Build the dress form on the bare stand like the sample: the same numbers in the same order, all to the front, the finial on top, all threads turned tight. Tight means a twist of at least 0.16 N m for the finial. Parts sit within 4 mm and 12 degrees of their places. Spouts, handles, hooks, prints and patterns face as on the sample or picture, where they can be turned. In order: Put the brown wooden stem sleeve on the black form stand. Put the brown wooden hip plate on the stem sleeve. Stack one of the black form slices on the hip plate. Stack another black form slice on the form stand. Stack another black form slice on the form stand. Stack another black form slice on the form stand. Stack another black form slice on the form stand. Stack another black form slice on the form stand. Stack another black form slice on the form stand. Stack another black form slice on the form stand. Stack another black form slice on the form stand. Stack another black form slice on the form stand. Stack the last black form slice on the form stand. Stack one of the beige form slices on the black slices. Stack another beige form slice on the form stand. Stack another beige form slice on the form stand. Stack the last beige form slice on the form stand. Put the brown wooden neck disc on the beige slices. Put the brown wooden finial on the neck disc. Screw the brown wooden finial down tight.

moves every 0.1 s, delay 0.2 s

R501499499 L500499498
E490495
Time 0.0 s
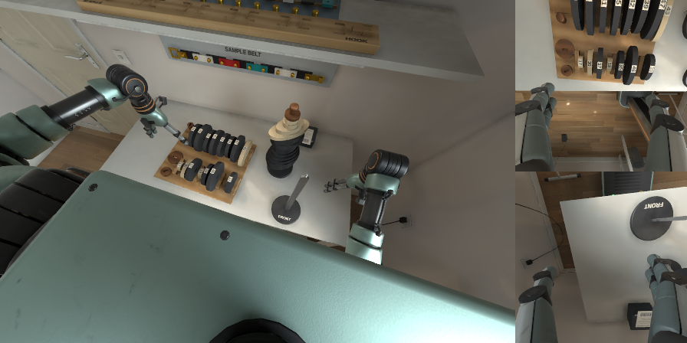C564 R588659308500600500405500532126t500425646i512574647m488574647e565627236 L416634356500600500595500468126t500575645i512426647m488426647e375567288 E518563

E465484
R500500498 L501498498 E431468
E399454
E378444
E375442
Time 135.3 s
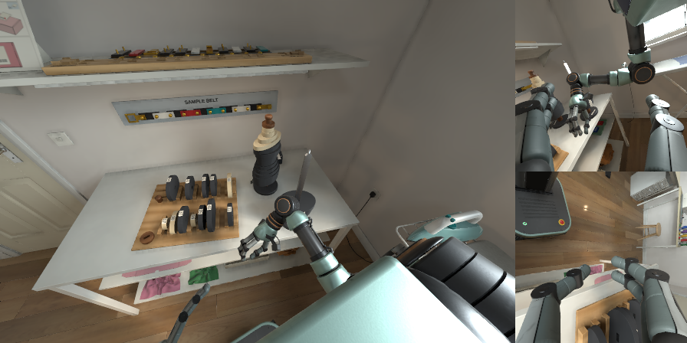C543 R494661314442570459430431482029t500476646i512523647m488522647e564633269 L482618262583495556553540425126t500575645i512426647m488426647e463611156 E474543

B495501529
B497501516
hold
hold
hold
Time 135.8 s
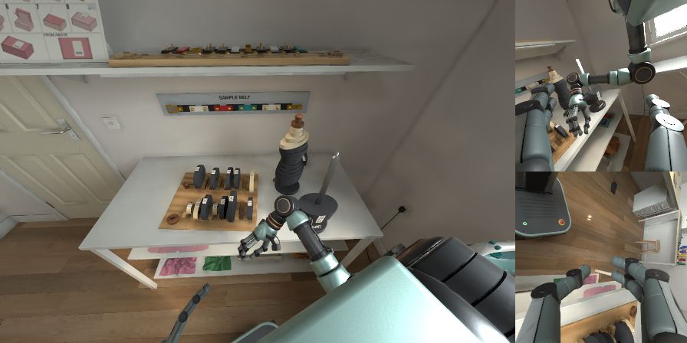C543 R493661314442570459430431481029t500476646i512523647m488522647e564633269 L482618262583495556553540425126t500575645i512426647m488426647e462611156 E474543

hold
hold
hold
R498500509502502498500
R496501521503503496500
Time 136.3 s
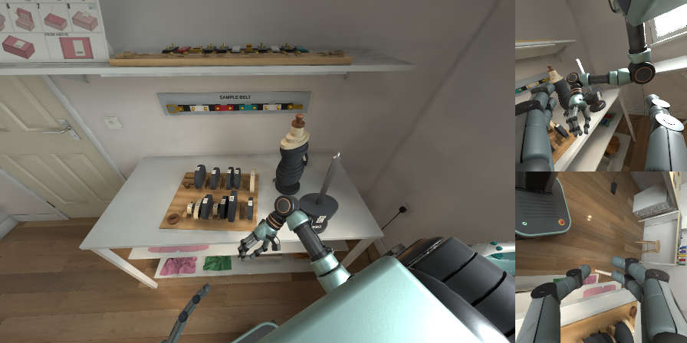C543 R493661314442570459430431482029t500476646i512523647m488522647e564633269 L482618262583495556553540425126t500575645i512426647m488426647e462611156 E474543

R493500534504505494500
R491500543506507493500
R491499547507508492500
R492498549507508490500
R492495551507509490500
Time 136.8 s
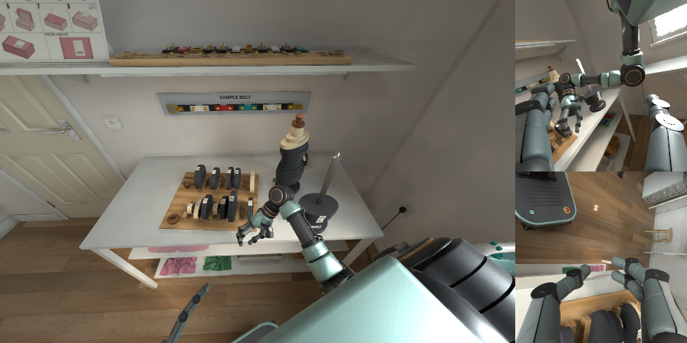C543 R491662330446578469422439483029t500476646i512523647m488522647e558632277 L482618262583495556553540425126t500575645i512426647m488426647e462611156 E474543

R492492550507509490500
R493490551507510489500
R492489550506510488500
R489487548505510486500
R486485545505510485500
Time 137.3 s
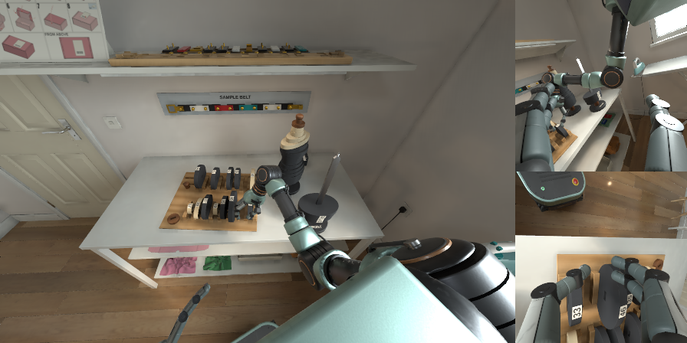C543 R487660354457589484411455490029t500476646i512523647m488522647e545627294 L482618262583495556553540425126t500575645i512426647m488426647e463611156 E474543

R480485537504508484500
R476485527503506484500
R475483517503504484500
R477482511504503485500
R483484506503502488500
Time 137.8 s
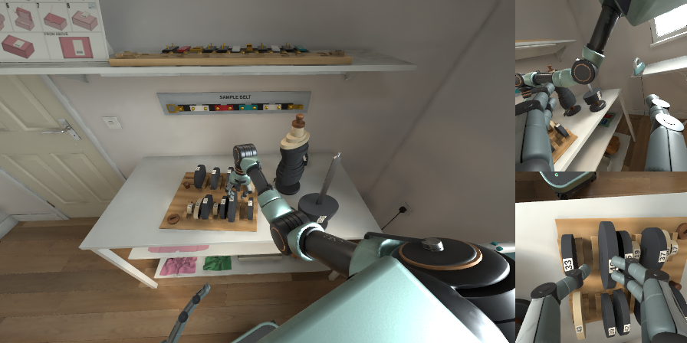C543 R478652377484599496401484503029t500476646i512523647m488522647e526611310 L482618262583495556553540425126t500575645i512426647m488426647e463611155 E474543

R488487503503500491500
R495493501
hold
R501499499
hold
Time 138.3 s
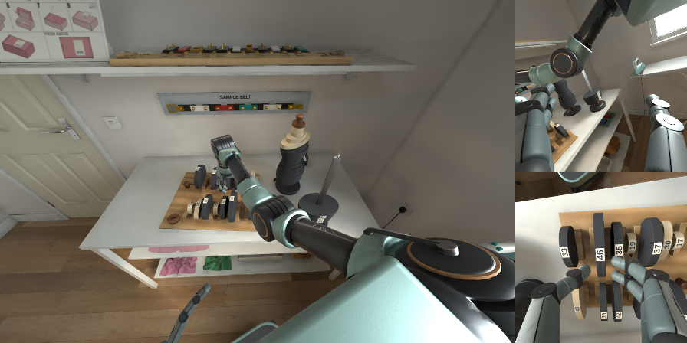C543 R471647380500600500400500504029t500476646i512523647m488522647e513599314 L482618262583494556553540425126t500575645i512426647m488426647e463611156 E474543

hold
hold
hold
R502498499
hold
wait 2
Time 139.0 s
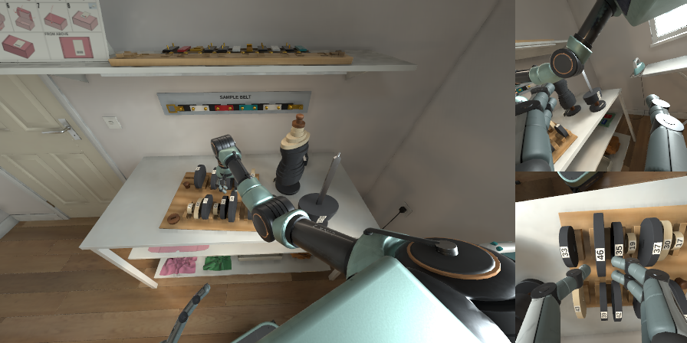C543 R471646380500600500400500504029t500476646i512523647m488522647e513599314 L482618262583495556553540425126t500575645i512426647m488426647e463611156 E474543

R501510499
R502521499
R502530498
R501532498
R501528499
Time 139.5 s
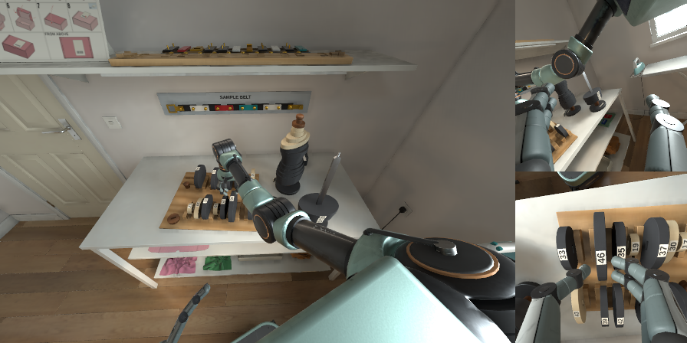C543 R472652380500600500400500504029t500476646i512523647m488522647e514600313 L482618262583495556553540425126t500575645i512426647m488426647e463611156 E474543

R501519499500500500500
R500509499
hold
hold
hold
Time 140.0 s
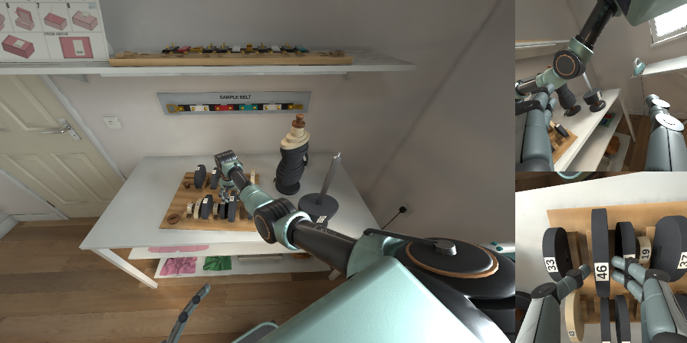C543 R472664380500600499400500504029t500476646i512523647m488522647e515601313 L482618262583495556553540425126t500575645i512426647m488426647e463611156 E474543

R501499499t500505500i500494500m500495500
R501500499
Rt500505500i500494500m500495500
Rt500505500i500494500m500495500
Rt500501500i500499500m500495500
Rt500506498i500495498m500496499
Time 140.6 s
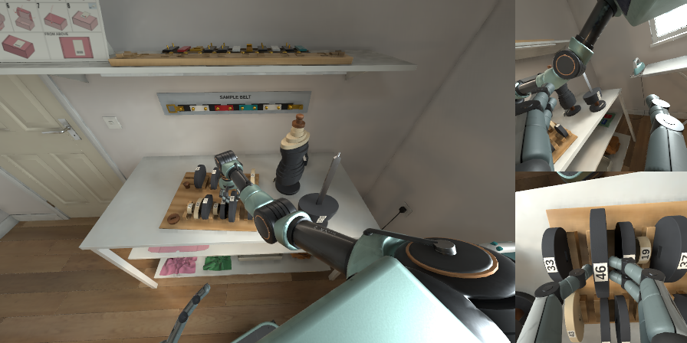C543 R472664380500600500400500504020t500481646i512517647m488518647e515601313 L482618262583495556553540425126t500575645i512426647m488426647e463611156 E474543

Rt500517493i500486494m500488495
R501498500t500527486i500479490m500481491
R501489500500499501500t500529485i500477490m500479490
R501477499t500529485i500477490m500478490
R501464499500500500500t500528485
R500454499
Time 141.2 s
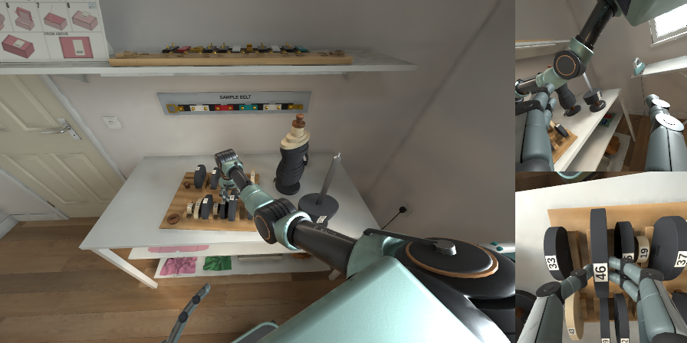C543 R472661380499600499400499503016t500483645i512516646m488516646e515601313 L482618262583495556553540425126t500575645i512426647m488426647e463611155 E474543

R500450499
R500453500
R501463502501500500500
R502474504502499500500
R502487502
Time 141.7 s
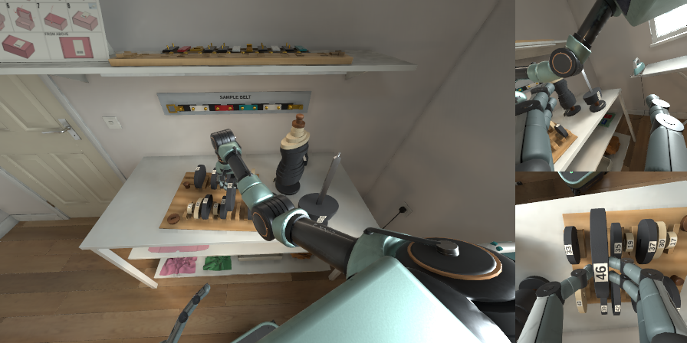C543 R472639380499600500400499503016t500483645i512516646m488516646e513599314 L482618262583494556553540425126t500575645i512426647m488426647e463611156 E474543

R502495501
hold
hold
hold
B495498502
B485494506
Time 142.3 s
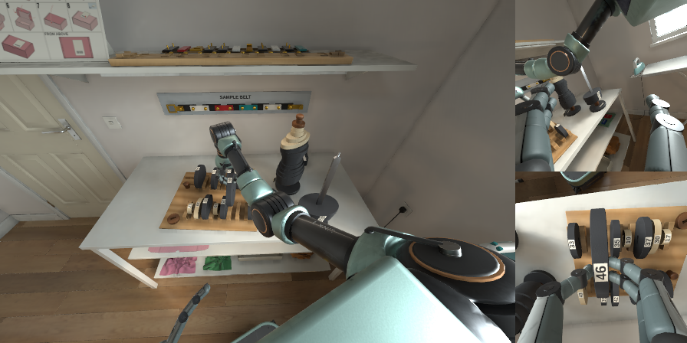C543 R472634381499600501400499502016t500483645i512516646m488516646e513597315 L482618262583495556553540425126t500575645i512426647m488426647e463611155 E474543

B474488510
B464483514
R505495495501500501500 B456480517
B448477521
B443474523
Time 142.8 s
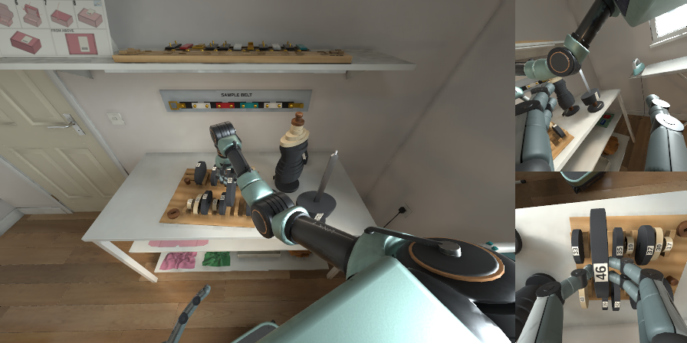C544 R473634381500600501400500502016t500483645i512516646m488516646e516597312 L483618261583494556553539425126t500575645i512426647m488426647e467610152 E474543

B440472524
B438471525
B439472525
R502499500 B442473524
B445475522
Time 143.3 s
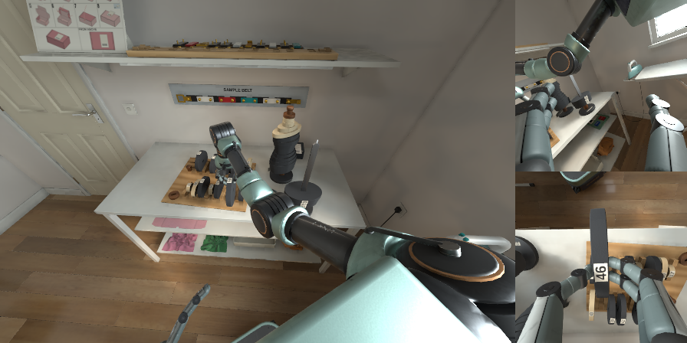C543 R472634381499600502400499502016t500483645i512516646m488516646e513597315 L482618262583494556553540425126t500575645i512426647m488426647e463611155 E474543

B450477520
B458481517
B468485513
B477490509
B487495505
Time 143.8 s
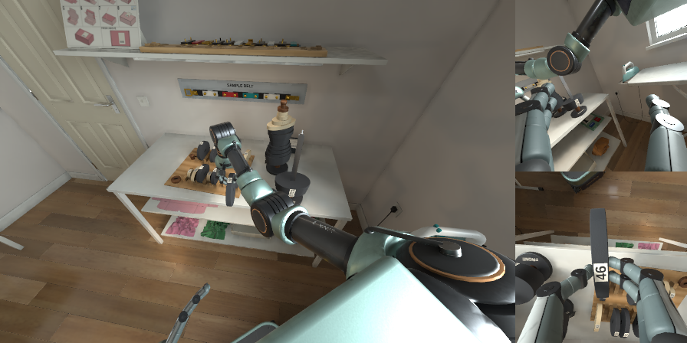C543 R472634382499600502400499502016t500483645i512516646m488516646e512597316 L482618262583495556553540425126t500575645i512426647m488426647e462611157 E474543

hold
hold
hold
hold
hold
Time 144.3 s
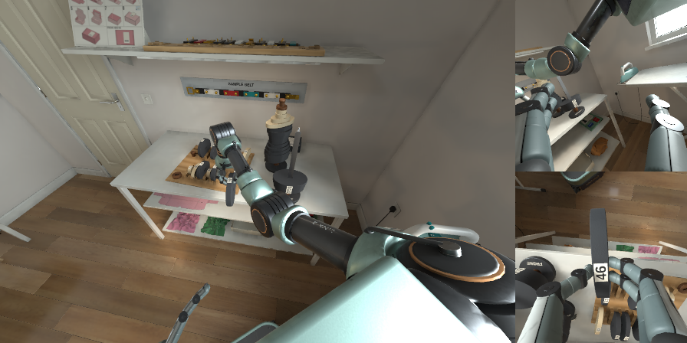C543 R472634382499600502400499502016t500483645i512516646m488516646e513597316 L482618262583495556553540425126t500575645i512426647m488426647e463611156 E474543

hold
hold
hold
hold
hold
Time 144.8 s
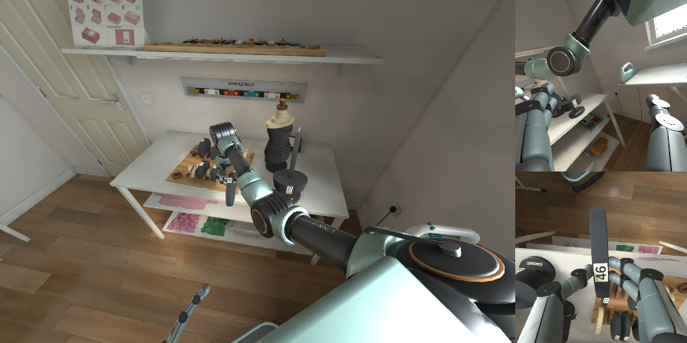C543 R472634382499600502400499502016t500483645i512516646m488516646e512597315 L482618262583495556553540425126t500575645i512426647m488426647e463611156 E474543

R502490505503499500500
R504481512507497501500
R506473520512495501500
R508470526514493500500
R511466529516493499500
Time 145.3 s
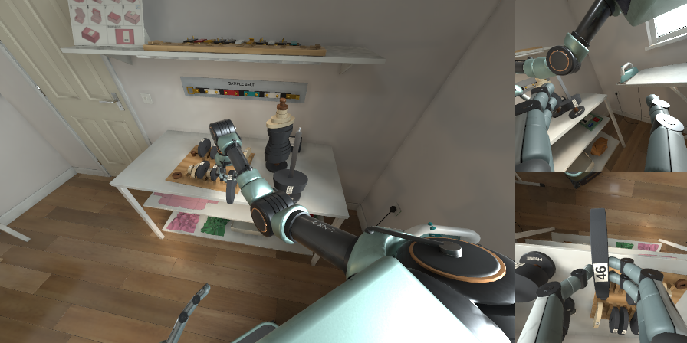C543 R473630384499600506400499500016t500483645i512516646m488516646e513596316 L482618262583495556553540425126t500575645i512426647m488426647e463611155 E474543

R513466530517493498500
R515467528517493497500
R517467527517493497500
R519468525517494496500
R521468524517494495500
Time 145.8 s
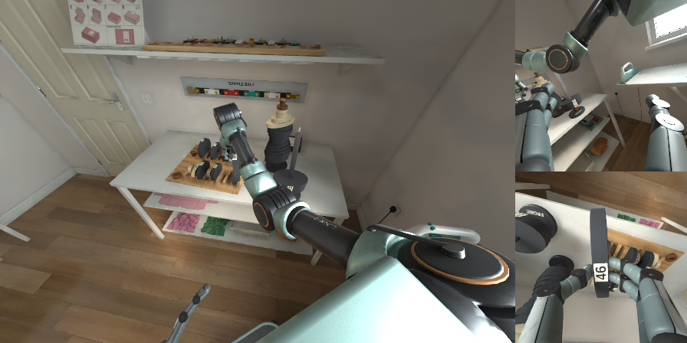C543 R478614400498594534401503488016t500483645i512516646m488516646e514594318 L482618262583495556553540425126t500575645i512426647m488426647e463611155 E474543

R522469522517494494500
R524468521517494492500
R526469518517495491500
R527470516516496491500
R528471513515496490500
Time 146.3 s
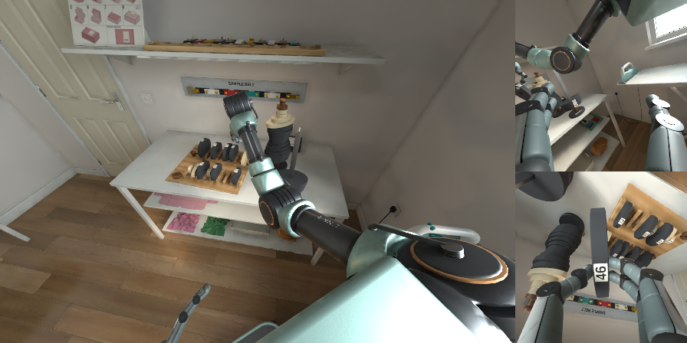C543 R489597414502579561404518479016t500483645i512516646m488516646e518596320 L482618262583495556553540425126t500575645i512426647m488426647e463611155 E474543

R528472511515496489500
R529473509514497488500
R530474506514497487500
R530476503513498486500
R530477501513498486500
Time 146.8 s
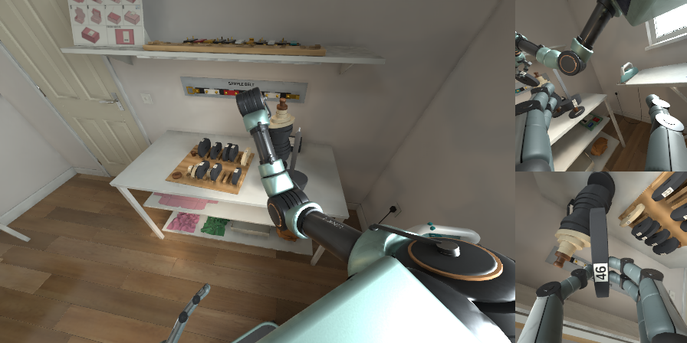C543 R504582422510559580411542480016t500483645i512516646m488516646e524599321 L482618262583495556553540425126t500575645i512426647m488426647e463611155 E474543

R529479499511498486500
R529480497511498485500
R528482494511499484500
R528485491510500483500
R526487489508499483500
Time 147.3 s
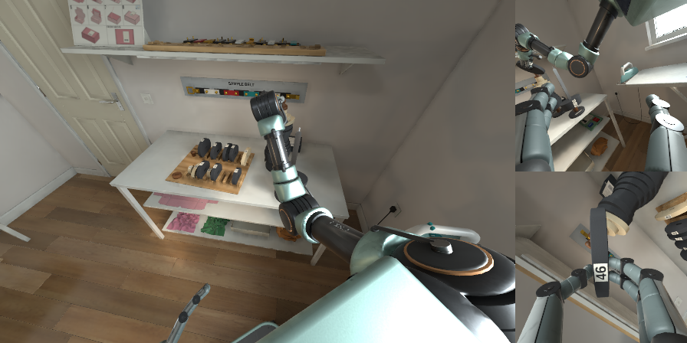C543 R520570423518537591426566488016t500483645i512516646m488516646e533605319 L482618262583495556553540425126t500575645i512426647m488426647e463611155 E474543

R525489487508499483500
R523492485507499483500
R521495483506499483500
R519498481506499482500
R517501478505498482500
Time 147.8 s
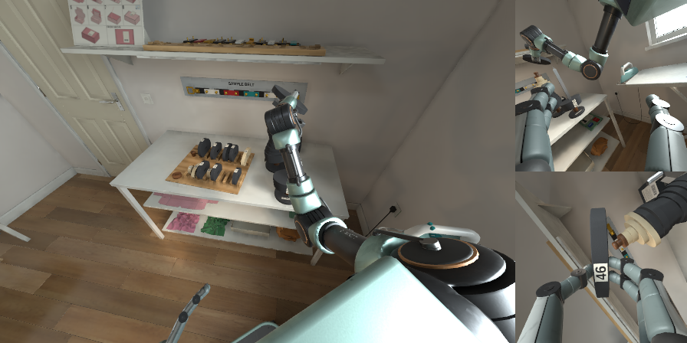C543 R533564417525515596451587499016t500483645i512516646m488516646e545613315 L482618262583495556553540425126t500575645i512426647m488426647e463611156 E474543

R514505476503498482500
R512509475502497482500
R508514474500496483500
R505517474499495485500
R503516478498496488500
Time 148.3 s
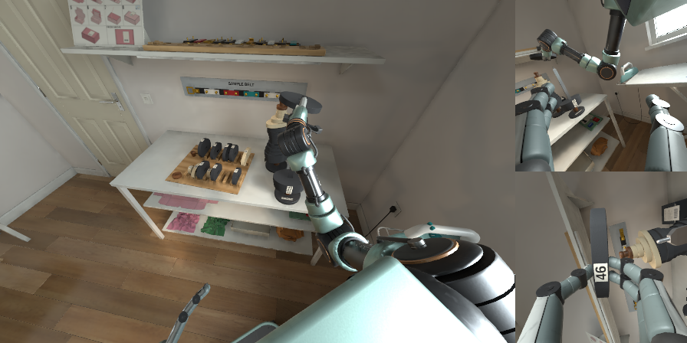C543 R541565406523501597482598504016t500483645i512516646m488516646e561621304 L482618262583495556553540425126t500575645i512426647m488426647e462611156 E474543

R502513484498497492500
R500508491t500527486m500477489
hold
hold
hold
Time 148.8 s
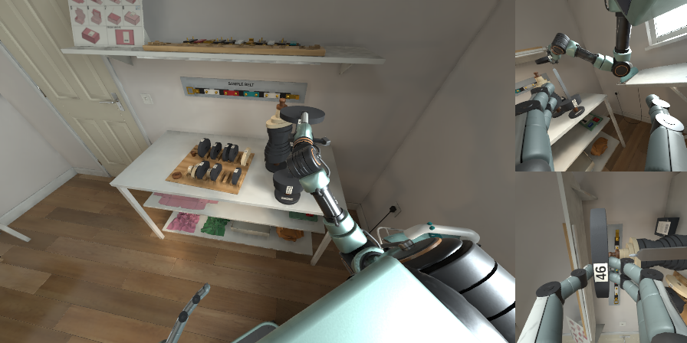C543 R543573397517500599500600500016t500483645i512516646m488516646e574624295 L482618262583495556553540425126t500575645i512426647m488426647e462611156 E474543

R500508499500500500500
R501518500
R501521500
R501518500500500500500
R500510500
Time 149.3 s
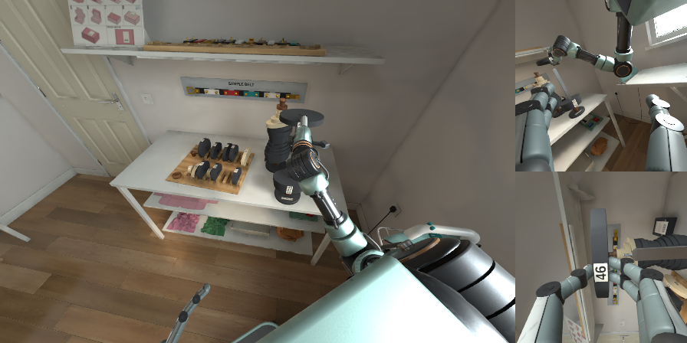C543 R543577397517500599500600500016t500483645i512516646m488516646e575625292 L482618262583495556553540425126t500575645i512426647m488426647e462611156 E474543

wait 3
R500499499
hold
R500500499
R499502499
R499506499
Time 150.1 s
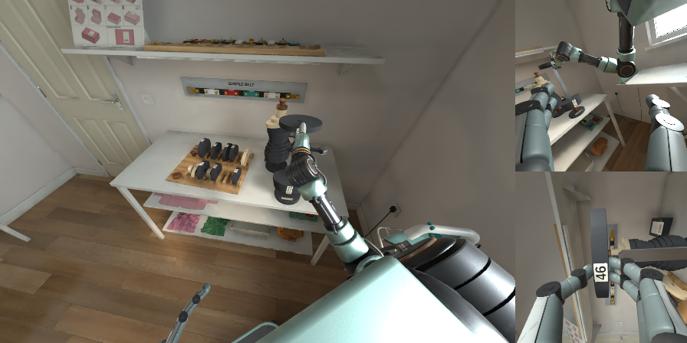C543 R543583398517500599500600500016t500483645i512516646m488516646e575626289 L482618262583495556553540425126t500575645i512426647m488426647e462611156 E474543

R500510498
R501511498
R500509499
R500508499
R500507499
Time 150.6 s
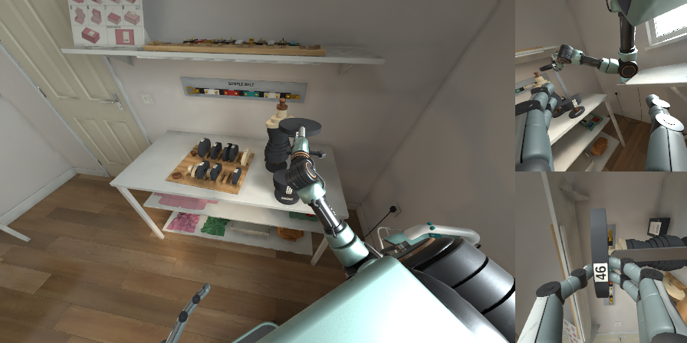C543 R543586398517500599500600500016t500483645i512516646m488516646e575627286 L482618262583495556553540425126t500575645i512426647m488426647e462611156 E474543

R500507499
R500506499
hold
hold
hold
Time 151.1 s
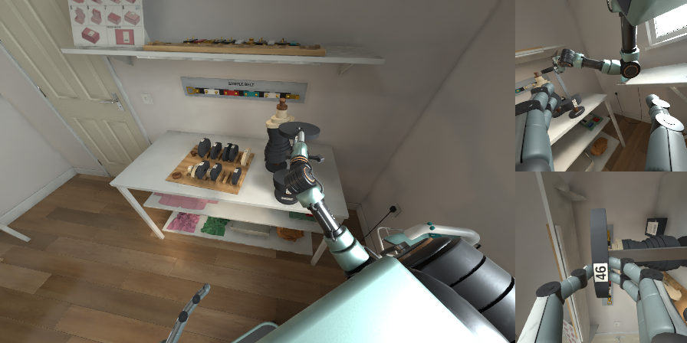C543 R543591398517500599500600500016t500483645i512516646m488516646e575628284 L482618262583495556553540425126t500575645i512426647m488426647e462611156 E474543

hold
hold
R499498498
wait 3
R500510499
R500522499
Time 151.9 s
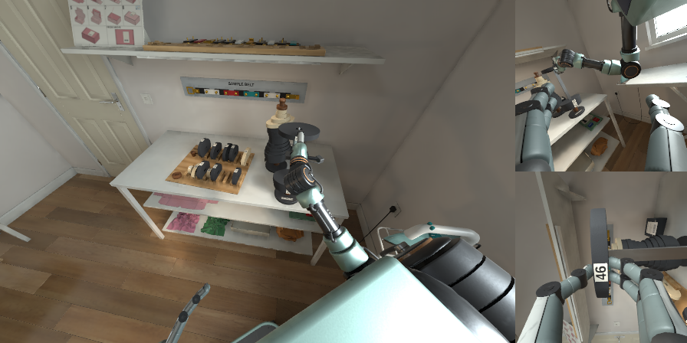C543 R543591398517500599500600500016t500483645i512516646m488516646e574628283 L482618262583495556553540425126t500575645i512426647m488426647e462611156 E474543

R500535499
R500541499
R500547499
R500548499
R500548499
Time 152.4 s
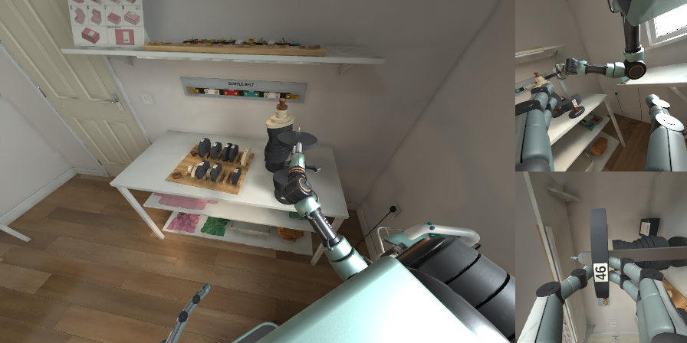C543 R543605398517500599500600500016t500483645i512516646m488516646e573630277 L482618262583495556553540425126t500575645i512426647m488426647e462611156 E474543

R500549499
R500547499
R500546499
R500542499
R500535499
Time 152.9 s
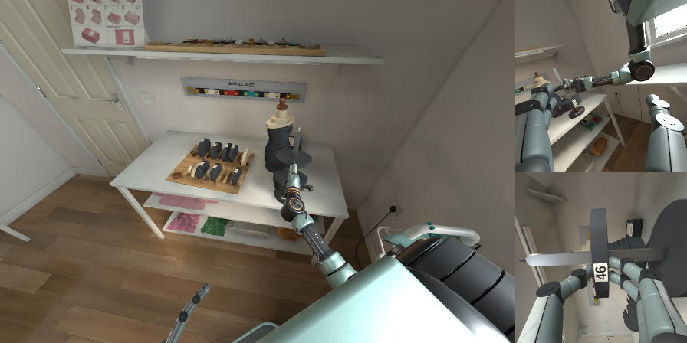C543 R543631398517500599500600500016t500483645i512516646m488516646e569632270 L482618262583495556553540425126t500575645i512426647m488426647e462611156 E474543

R500524499
R500516499
R499507499
hold
R500499499
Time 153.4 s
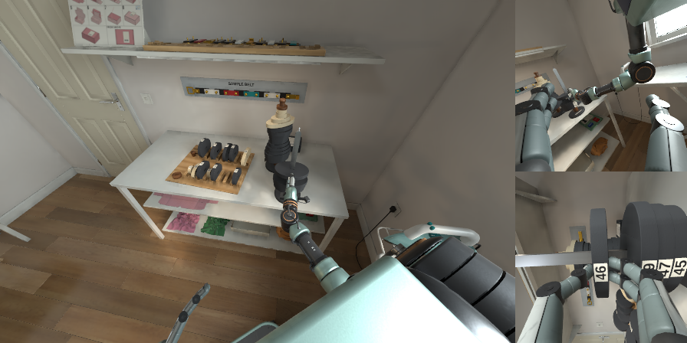C543 R543648398517500599500600500016t500483645i512516646m488516646e565633269 L482618262583495556553540425126t500575645i512426647m488426647e462611156 E474543

hold
Rt500521490i500483493m500482492
Rt500507497i500494498m500494498
Rt500499500i500501500m500501500
R500501496t500498500i500502500m500502500
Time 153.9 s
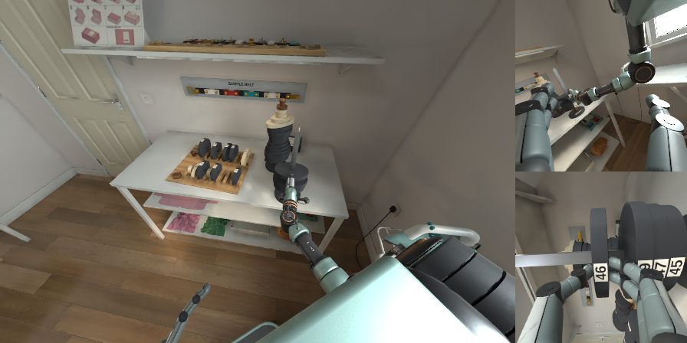C543 R543648398517500599500600500016t500483645i512516646m488516646e565633269 L482618262583495556553540425126t500575645i512426647m488426647e462611156 E474543

R499504492t500497500i500503500m500503500
R498506490t500497500i500504500m500504500
R498506490t500497500
R499507491t500499500
R499507492
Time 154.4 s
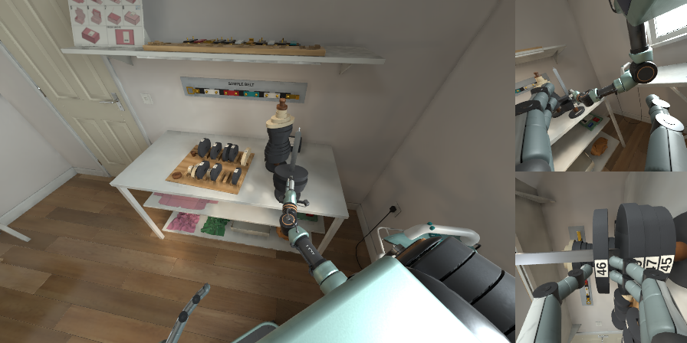C543 R542650395517500599500600500025t500479645i512520647m488520647e564633267 L482618262583495556553540425126t500575645i512426647m488426647e462611156 E474543

R499508493
R499508492
R497502484t500499500i500501500
R496495476m500501500
R495488471500501502500
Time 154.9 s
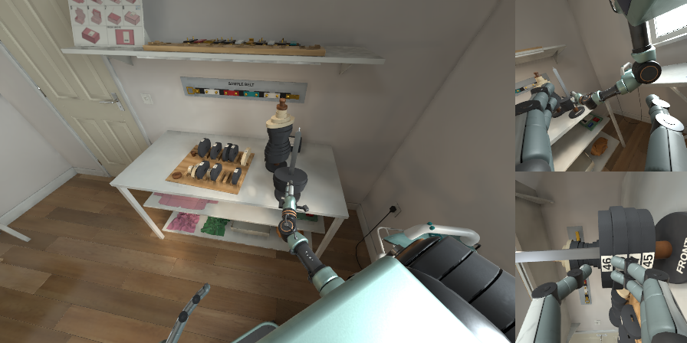C543 R542655391517500599500600500027t500478645i512522647m488522647e563633264 L482618262583495556553540425126t500575645i512426647m488426647e462611156 E474543

R494481472501501505500
R494475484501502511500
R495472497501503516500
R495473507501504518500
R494478511500504518500
